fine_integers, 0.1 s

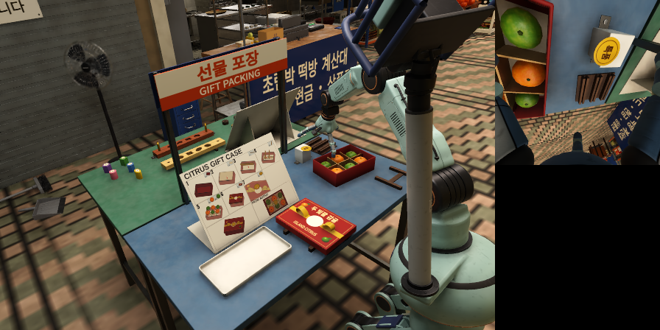R 580 -223 110, 28 -13 -95, 87 -39 31, 142, tips 0 -109 127, 95 55 129, -94 55 130. Base. Camera -350 893 877, 69 -50 -52, -63 -77 -9
57951,-22306,11010,24039,15594,2440,14210,0,-10903,12704,9463,5457,12928,-9410,5471,12955,0,0,0

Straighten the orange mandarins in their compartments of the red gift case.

60910,-24357,10531,24028,15583,2451,14210,0,-10918,12706,9552,5510,12833,-9531,5549,12823,7,-14,1
